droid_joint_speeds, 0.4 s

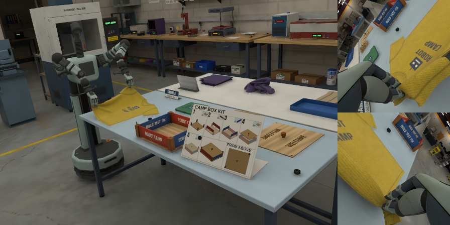R joints 126 23 29 102 30 12 -16, 578 -199 894, 0 0 -100, 100 -3 0, 0, tips 12 31 106, 19 42 105, 3 41 105, -11 38 102. L joints 126 29 50 106 51 10 -18, 557 152 957, -1 1 -100, -100 2 1, 0, tips 12 -32 106, 17 -43 106, 4 -43 106, -10 -38 103. Torso joints 707. Base. Camera 2724 -1248 1613, -72 60 -34, 67 74 -10

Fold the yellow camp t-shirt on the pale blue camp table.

[-0.18, 0.31, 0.50, 0.01, 0.42, 0.11, -0.24, 1.00, 0.000, 0.000, 0.000, 0.000, 0.000, 0.000, 0.000, 0.000, 0.000, 0.000, 0.000, 0.000, 0.03, 0.02, 0.03, 0.01, 0.04, -0.03, 0.00, 1.00, 0.000, 0.000, 0.000, 0.000, 0.000, 0.000, 0.000, 0.000, 0.000, 0.000, 0.000, 0.000, 0.000, 0.000, 0.000, 0.000]
